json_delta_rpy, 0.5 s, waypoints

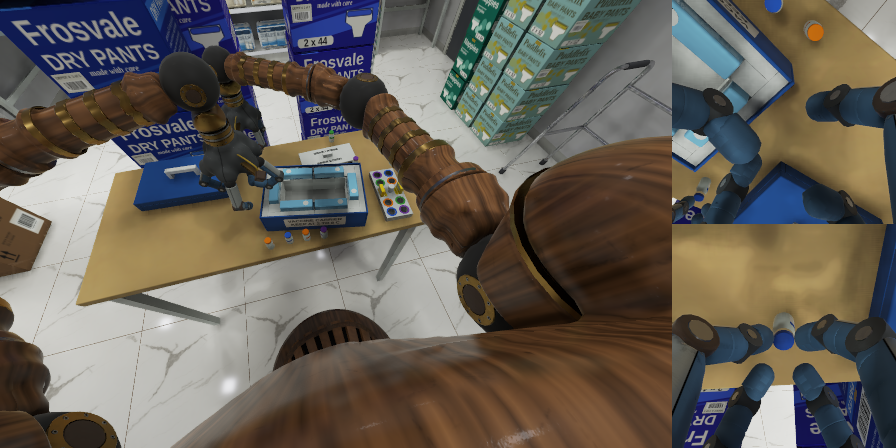R 836 26 83, 0 0 -100, 82 57 0, 31, tips 0 -25 179, 26 0 179, 0 25 179, -25 0 178. L 533 58 190, 0 0 -100, -96 28 0, 60, tips 0 37 175, 34 0 132, 0 -42 179, -34 0 132. Base. Camera 101 -23 670, 47 -18 -87, -36 -93 0

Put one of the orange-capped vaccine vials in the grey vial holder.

{"right": {"position": {"x": 0.0, "y": 0.1, "z": -33.2}, "rotation": {"roll": -0.1, "pitch": 0.1, "yaw": -0.1}, "grip": 0.14, "thumb": {"thumb_x": 0.0, "thumb_y": 1.4, "thumb_z": 0.0}, "index": {"index_x": -2.3, "index_y": 0.0, "index_z": -0.2}, "middle": {"middle_x": 0.0, "middle_y": -1.1, "middle_z": 0.0}, "ring": {"ring_x": 1.2, "ring_y": 0.0, "ring_z": 1.0}}, "left": {"position": {"x": 0.0, "y": 0.1, "z": 0.0}, "rotation": {"roll": 0.1, "pitch": 0.0, "yaw": 0.0}, "thumb": {"thumb_x": 0.0, "thumb_y": 0.6, "thumb_z": 0.8}, "index": {"index_x": 0.1, "index_y": 0.0, "index_z": -0.1}, "middle": {"middle_x": 0.0, "middle_y": -0.5, "middle_z": -0.1}, "ring": {"ring_x": 0.1, "ring_y": 0.7, "ring_z": -0.3}}}
